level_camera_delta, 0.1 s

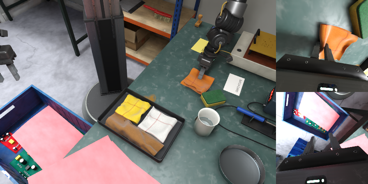R -474 531 478, 2 99 -10, 99 0 16, 45. L 320 725 665, -11 98 -16, -56 -20 -80, 16. Base. Camera 741, 0 79 61, 100 0 0

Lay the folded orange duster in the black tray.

R500500499500500500500 L499501497499500500493 B500500500
